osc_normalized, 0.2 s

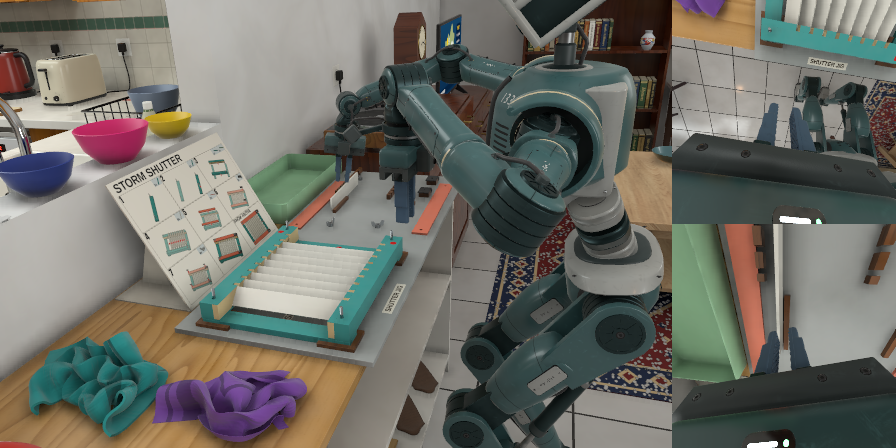R 586 -275 94, 11 4 -99, -96 -24 -12, 15. L 255 330 253, 0 0 -100, -8 -100 0, 18. Base. Camera 38 1203 616, 33 -86 -39, -94 -34 -5

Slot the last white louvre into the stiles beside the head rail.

[0.056, -0.228, -0.009, -0.023, 0.105, -0.229, 0.73, 0.000, 0.000, 0.000, 0.000, 0.000, 0.000, 0.68, 0.000, 0.000, 0.000]
